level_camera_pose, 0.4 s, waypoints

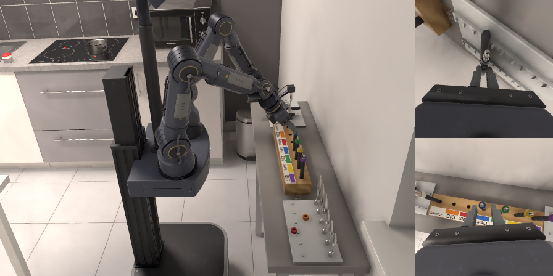R 282 757 1289, 59 79 13, 21 0 -98, 31. L 323 864 1669, 72 56 -41, 1 58 81, 12. Base. Camera 916, -3 52 85, 100 5 0
R571689572559579513521500402031 L581716667572556459501558581012 B500500500

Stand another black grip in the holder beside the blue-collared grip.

R560694541 L572707656571559463468575558000
